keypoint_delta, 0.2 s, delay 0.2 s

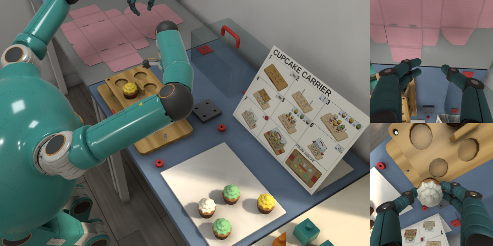R -60 881 985, -1 100 0, -4 -1 100, 42, tips 0 -33 145, 12 25 146, -12 26 146. L -183 842 1456, 0 100 0, 86 1 52, 39, tips 0 28 145, 12 -28 147, -12 -28 147. Base. Camera 1044, -1 73 69, 100 1 0

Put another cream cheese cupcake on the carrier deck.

R438491572500500515500501486t500504499i500496499m500497499 L500500500t500500500i500500500m500500500
